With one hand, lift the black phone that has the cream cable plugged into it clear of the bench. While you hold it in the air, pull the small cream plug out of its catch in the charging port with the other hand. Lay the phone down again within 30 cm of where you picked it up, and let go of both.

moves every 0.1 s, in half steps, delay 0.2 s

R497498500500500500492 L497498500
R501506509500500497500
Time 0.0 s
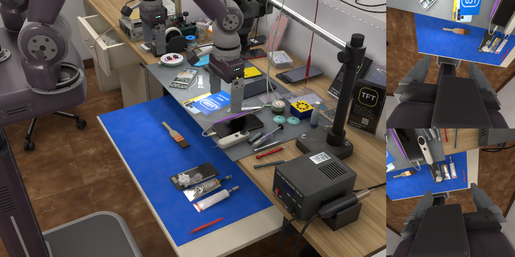C537 R518657484499600500546500411094e468552477 L466654563500600500545500411094e422543558

R508520524502500493500
R514536542504502492500
R521550559506502488500
R527558567508500484500
R526560570508500484500
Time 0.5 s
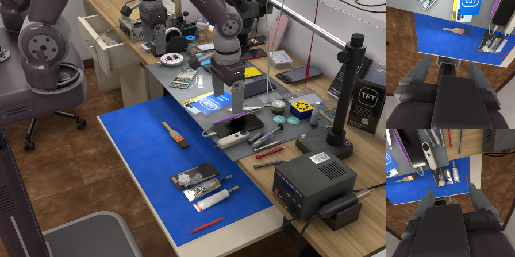C537 R520664491504600502545500411086e470555479 L465654563500600500545500411094e422543558

R526560570508502484500
R526562570509502481500
R528562572509502481500
R528560572510502483500
R528560572510500483500
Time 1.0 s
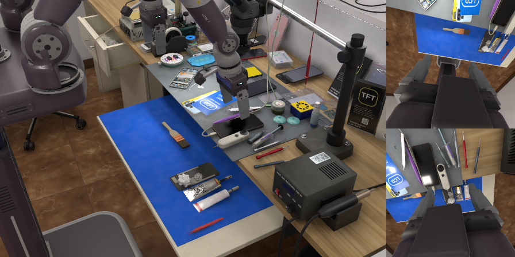C537 R528682510518598508544499410086e476569489 L466654563500600500545500411094e422543558

R528560572509500481500
R526558570508502484500
R524556567508502484500
R521548556507500485500
R515536541506500488500
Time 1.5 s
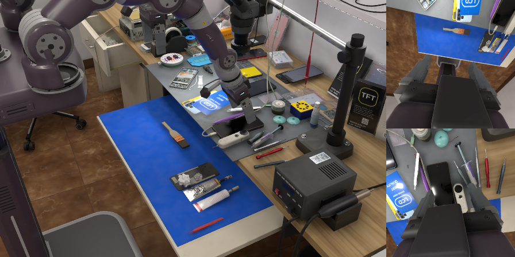C537 R537699529532594515542500409086e479588500 L466654563500600500545500411094e422543558

R509526526
R507520512
R504512505
hold
hold
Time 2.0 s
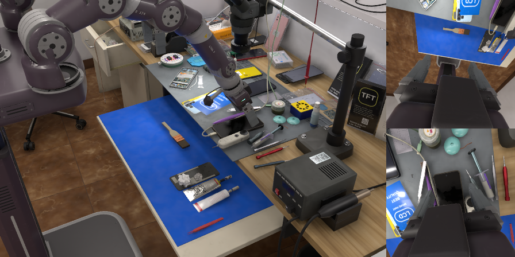C537 R540708537538591517542500409086e479602505 L465654563500600500545500411094e422543558

hold
hold
hold
R497496500
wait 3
R497500500
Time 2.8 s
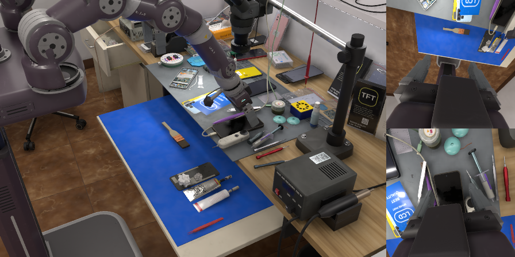C537 R540708537538591518542500409086e479602505 L465654563500600500545500411094e422543558

R496504498
R494508499
R494508499
R497508500502500499500
R497508500
R497508500
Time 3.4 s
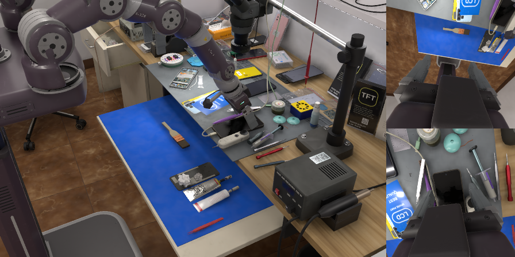C537 R540710537538591518542500409086e479604505 L466654563500600500545500411094e422543558

R497508500
R498508501
R498508501
R497510500
R499510498
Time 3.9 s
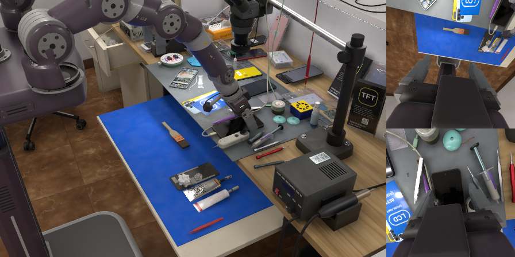C537 R540713537538591518542500409086e479607505 L466654563500600500545500411094e422543558

R499498498
hold
hold
hold
hold
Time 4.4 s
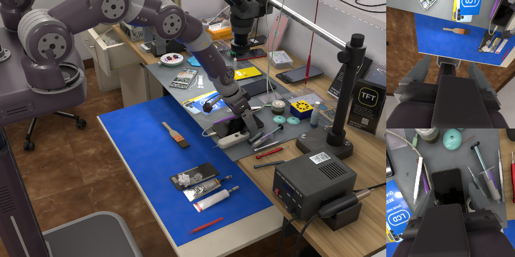C537 R540714537538591518542501409086e479607505 L466654563500600500545500411094e422543558

hold
R493498498499502498500
R486498495
R483500497
R484500499
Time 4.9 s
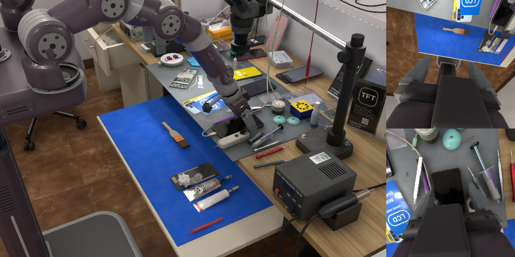C537 R540713537539590518541500409086e478607505 L466654563500600500545500411094e422543558

R488502501
R494504505
R495506504
R497508502
R498510501
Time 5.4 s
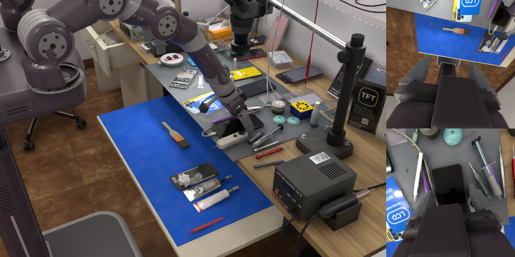C537 R537714537539590517542499409086e476608505 L465654563500600500545500411094e422543558

R498508501
R497506500
R497504500500502500500
hold
hold
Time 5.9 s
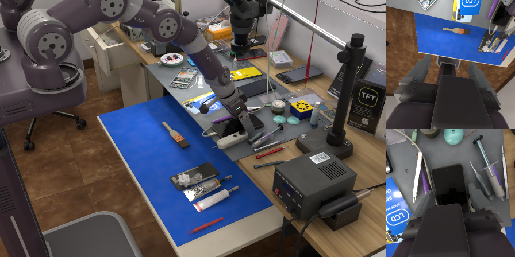C537 R538715537539590517541500409086e477609505 L465654563500600500545500411094e422543558

R497504500500500500460
R497504500500500500460
R499504498498500501460
R499504498498500501490
R499504498498500501490
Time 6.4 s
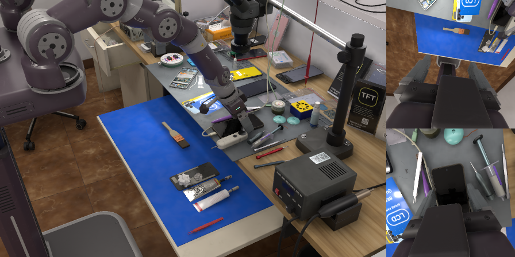C537 R537715538539590517541500409078e477609505 L465654563500600500545500411094e422543558

R499504498497500500490e508500507
Re514492509
hold
Re513496508
hold
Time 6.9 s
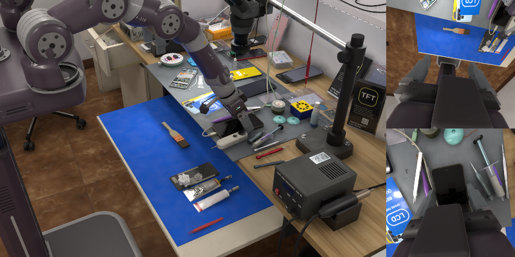C537 R537715538539590517541500409078e478608506 L465654563500600500545500411094e422543558

R499500498e509496506 L500500497499500498460
R497488500e504488505 L511508487494500495460
R497470500499502498500e497474502 L519520476487500492460e508506501
R497444500506502501500 L530530460478500487483
R492434499514500505500 L538538450473500483500
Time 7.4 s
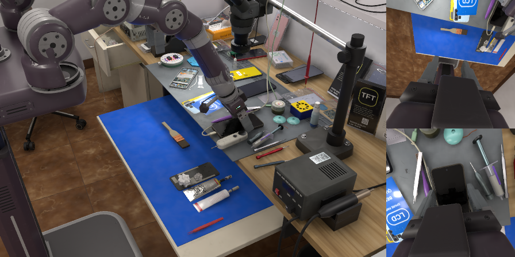C537 R537715537539591516541499409078e480605508 L467655562501600498545498411057e423544558

R491448494521500509500 L542540449471500481500
R487468492529500513500 L547540449469500481500
R484478492532498514500 L549540449469500478500
R484476492533498515500 L547540449469500478500
R482474493533500515500 L543538447469500478500
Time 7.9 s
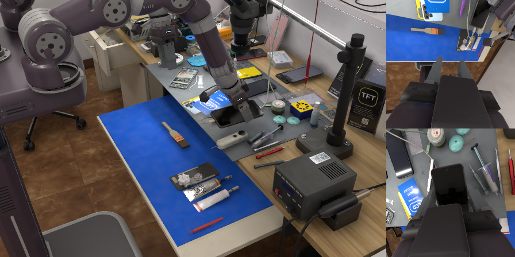C537 R536702537534589530540516410078e486590504 L478666549515596474543471415040e430554559

R484474495532500516500 L544536448469500478500
R488472494532498516500 L543536451470500480500
R487474492533498515500 L540534453471500481500
R487474492532500514500 L532528462475500483500
R488474494529500513500 L523520473483500487500
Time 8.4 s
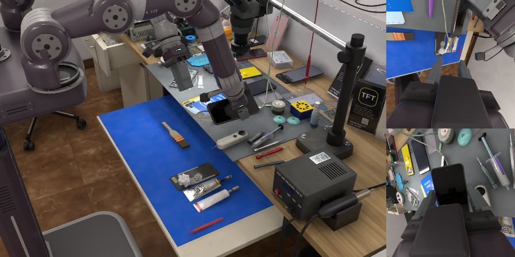C537 R533696535521580556535547419078e490588493 L491677535531581450535441427040e437572560

R491476494524500509500 L511512482
R492482496518500507500 L505508489495498496500
hold
hold
R498496501 L498498501
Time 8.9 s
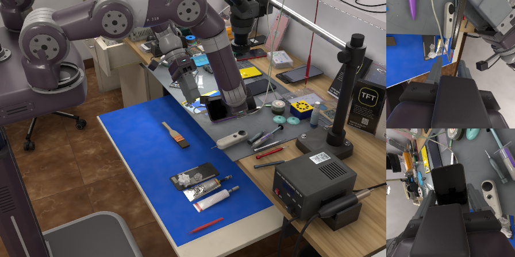C537 R531690533513565574529569434078e493590484 L497683528537570439530429436040e439584559

hold
hold
hold
L505512489500502500496
L512526479
L516534471
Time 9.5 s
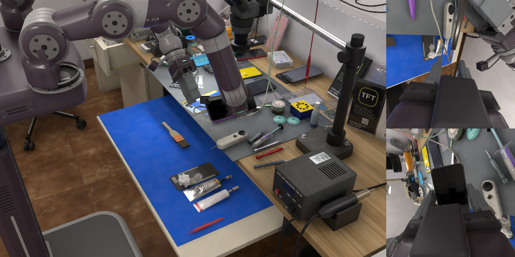C537 R531690534513565575529569434078e493590484 L497683528537570439530429436040e439584559

L516536468
L516536468
L513532471
L511524477
L507514485
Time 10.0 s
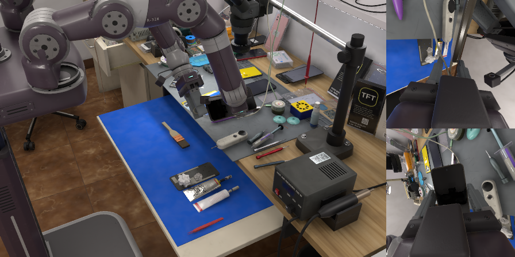C537 R531690534513565574529569434078e493590484 L502693520536570439529429436036e443595554

hold
hold
L498498501499500498500
hold
hold
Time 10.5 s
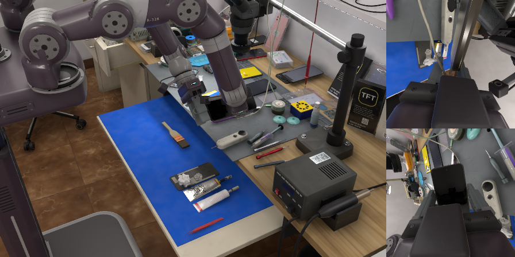C537 R531690534513565575529569434078e493590484 L504697516537570439529429436036e444599552

L497498500500500500464
hold
hold
hold
L496496501
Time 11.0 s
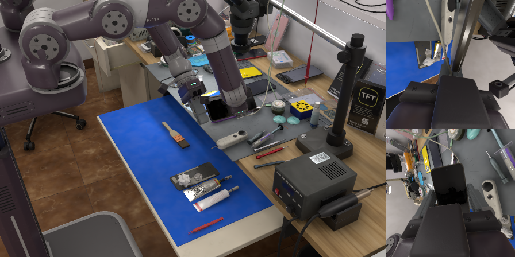C537 R531690534513565575529569434078e493590484 L505697516537570439529429436009e444600552

L494496499
L492498499
R498496501502500499500 L488498497
L481498494
L474498492
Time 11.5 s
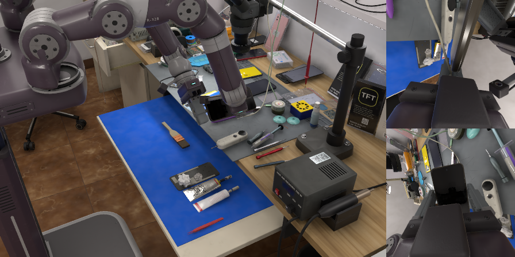C537 R531690533513566574529569434078e493590484 L504697516537570439529429436009e444599552

L477496492
L478498494
R497498500 L481498494
hold
hold
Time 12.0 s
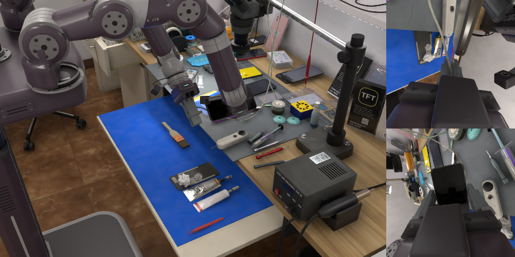C537 R531690534513565575529570434078e493590484 L499697514537570439529429436009e442597551

L497498500
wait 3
L496498501
L496496501
L496496501
hold
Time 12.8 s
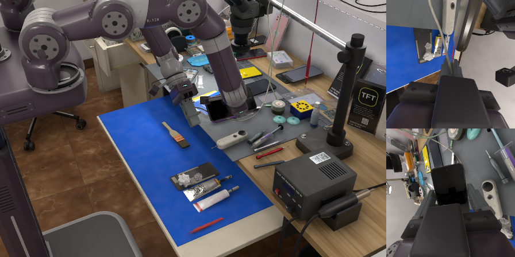C537 R531690534513565575529570434078e493590484 L498697513537570439529429436009e441597550

hold
hold
L482494516502500499500
L466490532504500499500
R500500503493500498500 L468490551516502501500
R501506504485502493500 L477494567527504500500
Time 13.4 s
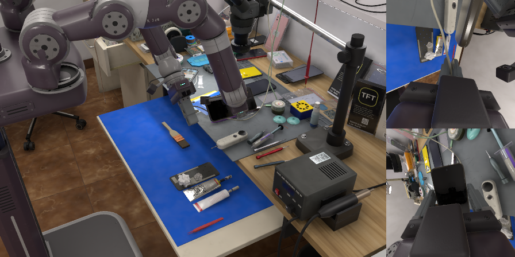C537 R531691533513565575529570434078e493590484 L496696515537570439529429436009e440596551

R505512506479502491500 L482498573534504500500
R508518507472502488500 L484498573537504500500
R508518507471502487500 L486498572537504500500
R506516508469502485500 L484496573537504500500
R508516507468502486500 L484496573537502500500
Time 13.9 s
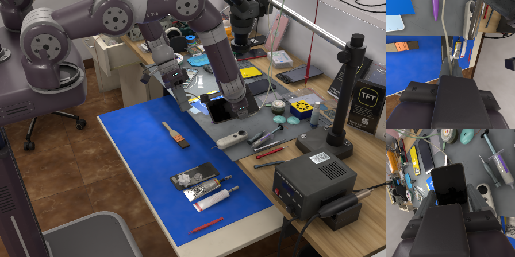C537 R533695535520576561533554422078e492588489 L490695534536584459526449418009e437586556

R506516505468502486500 L486496575537502500500
R506516505468504486500 L486496575537504500500
R509516506468504486500 L485494571537504500500
R506512505471502487500 L488496551527502500500
R506510505475502489500 L493496535517500500500
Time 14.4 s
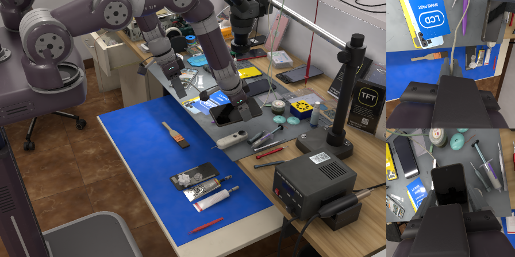C537 R536700536531588536536524410078e488588501 L486694554535593488523479405009e434580558

R504516505479502491500 L494496522512500499500
R500532503484500492500 L495496511
R498540501488500494500 L497498502503500500500
R500540500
R500532500e488548497
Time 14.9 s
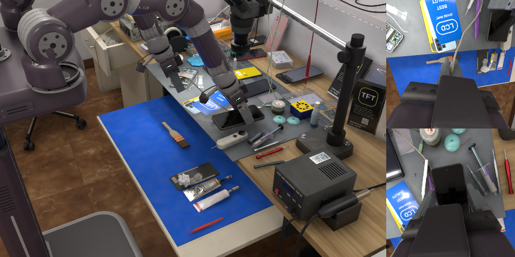C537 R537708538539591517537501407078e481596508 L485693561535594500522491403009e432579558

R497524500e488538494 Le504500499
R494512499e496520498 Le506500501
Re501508502
R497500500
hold
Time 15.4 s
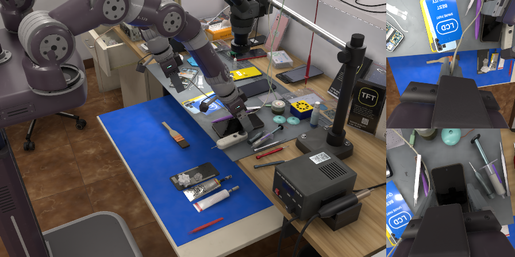C537 R538715538540591515537500407078e479607507 L485693561535594500522492403009e432578558

hold
hold
R499498498502500499510 L511514495
R499496498502500499505 L529530489
R500484500 L549548482
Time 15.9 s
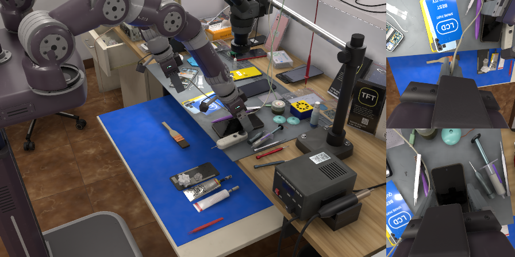C537 R538715538539591515537499407081e479607508 L486694561535594500522492403009e433579558

R500468500500502500510 L559556479
R495456494 L551552482
R489448485 L537538490
R482438471 L524530495
R478432459 L516522498500500497540
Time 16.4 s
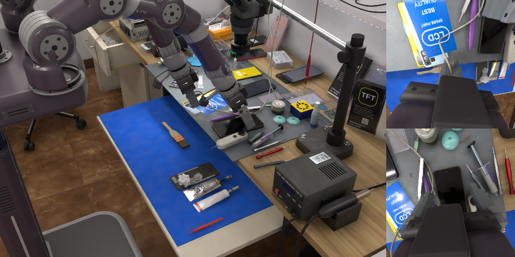C537 R538710537540591515536500407094e479601507 L498707557534594500522492403009e445591555

R477432455 L508512501500500497540
R477438455 L501502502499500498529
R481452464
R486468478 L497494500
R492484489 L491480501
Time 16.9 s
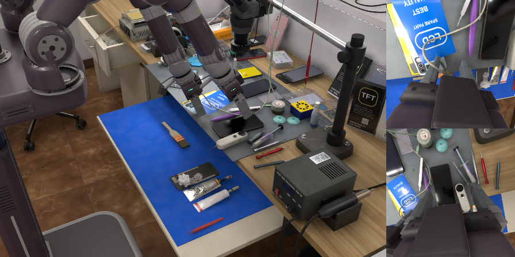C537 R533691526540590515536500407094e474583500 L502712556535594500522491403050e449597555

L484462502
R496498498499500498500 L478448501
L476438501500500500540
L475428503501500502540
L475420506501500502535
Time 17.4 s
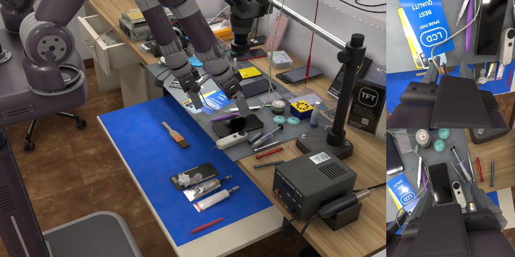C537 R532688524540590515536499407094e472579497 L499703556536593499522491403050e446590555

R498498501 L479430505
L484448505
L488472504
hold
hold
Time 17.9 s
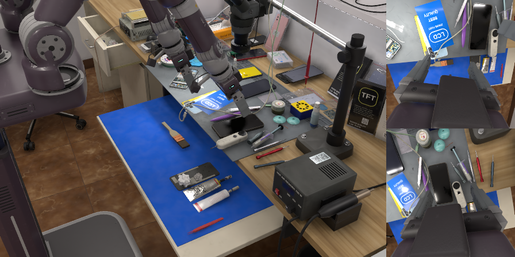C537 R532688524540590515536499407094e472579497 L495685557535593500522492403094e441572556

hold
hold
hold
hold
hold
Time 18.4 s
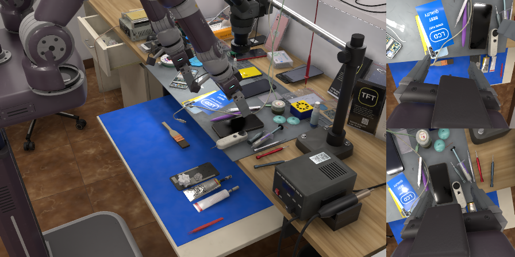C537 R532688524540590515536499407094e472579497 L494685558535594500522492403094e442571556

hold
hold
hold
hold
hold
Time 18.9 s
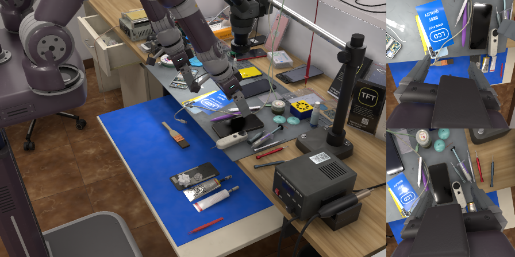C537 R532688524540590515536499407094e472579497 L494685558535594500522492403094e442571556

hold
hold
hold
hold
hold
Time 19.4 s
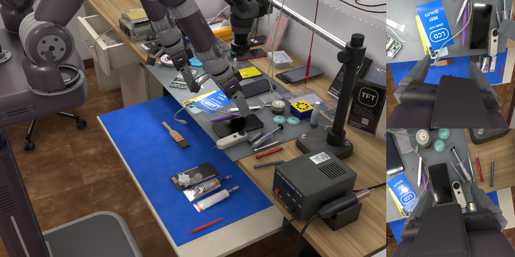C537 R532688524540590515536499407094e472579497 L494685558535594500522492403094e442571556

hold
hold
hold
hold
hold
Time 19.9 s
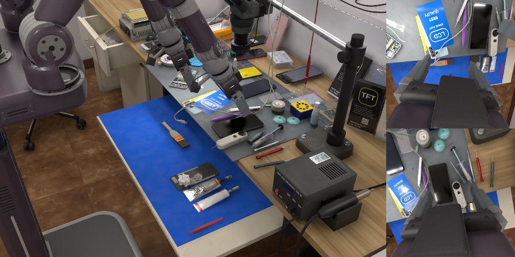C537 R532688524540590515536499407094e472579497 L494685558535594500522492403094e442571556

hold
hold
hold
hold
hold
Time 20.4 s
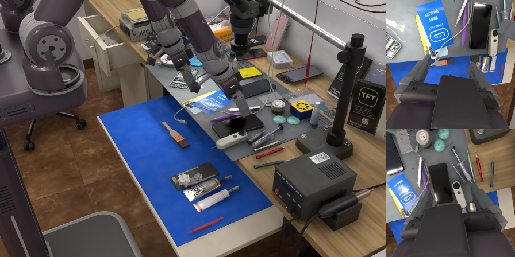C537 R532688524540590515536499407094e472579497 L494685558535594500522492403094e442571556

done
